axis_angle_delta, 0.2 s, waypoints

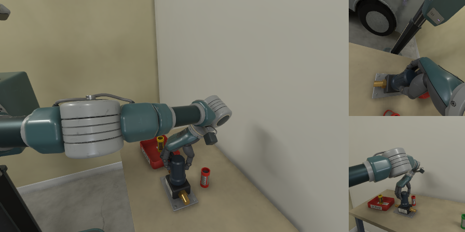R 569 -158 115, 0 -2 -100, -94 33 0, 41, tips 15 19 124, 22 76 125, 4 75 125, -13 68 121, -27 71 109. Base. Camera 455 -590 535, 21 86 -46, 97 -24 -1

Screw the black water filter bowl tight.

position: -0.2 -0.1 0.0; rotation: 0.02 -0.02 -1.00 28.5; gripper: 2.7; thumb: 0.6 4.1 -1.6; index: -0.1 -2.5 -0.7; middle: 0.1 -1.4 -0.4; ring: 0.0 0.0 0.0; little: 0.0 0.0 0.0
base: 0.0 0.0 0.0
